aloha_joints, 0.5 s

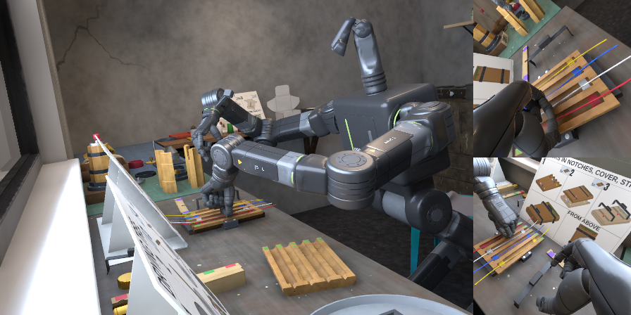R joints 75 59 -35 102 97 -82 21, 506 -244 152, -18 38 -91, 90 43 0, 35, tips 15 12 124, 15 81 125, 6 43 74, -10 40 66, -21 39 59. L joints 89 25 -72 85 92 -67 -27, 552 2 23, 4 1 -100, -16 99 0, 0, tips 18 -39 107, 20 -50 108, 7 -45 64, -10 -42 57, -21 -41 52. Torso joints 170. Base. Camera 793 1083 390, -26 -95 -18, -95 28 -12
[1.551, 0.438, -1.260, 1.478, 1.603, -1.171, -0.463, 0.00, 0.018, -0.039, 0.107, 0.020, -0.050, 0.108, 0.007, -0.045, 0.064, -0.010, -0.042, 0.057, -0.021, -0.041, 0.052, 1.311, 1.037, -0.618, 1.779, 1.685, -1.432, 0.360, 0.36, 0.015, 0.012, 0.124, 0.015, 0.081, 0.125, 0.006, 0.043, 0.074, -0.010, 0.040, 0.066, -0.021, 0.039, 0.059, 0.170, 0.000, 0.000, 0.000]

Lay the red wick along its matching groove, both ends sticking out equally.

[1.551, 0.438, -1.260, 1.478, 1.603, -1.171, -0.463, 0.04, 0.018, -0.033, 0.106, 0.018, -0.060, 0.108, 0.007, -0.043, 0.073, -0.010, -0.041, 0.066, -0.021, -0.039, 0.059, 1.311, 1.037, -0.618, 1.779, 1.685, -1.432, 0.360, 0.37, 0.015, 0.012, 0.125, 0.015, 0.081, 0.125, 0.006, 0.043, 0.075, -0.010, 0.040, 0.067, -0.021, 0.039, 0.060, 0.170, 0.000, 0.000, 0.000]
